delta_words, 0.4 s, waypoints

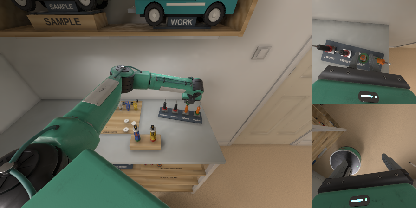R 550 515 6, 0 100 0, 86 0 -51, 110. L 222 521 617, 6 87 49, 99 0 -13, 31. Base. Head 31 41. Camera 659, 0 66 75, 100 0 0

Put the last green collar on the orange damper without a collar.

R right 0 tipaway 0 L down 26 away 1 close 31 B500500500 E499500
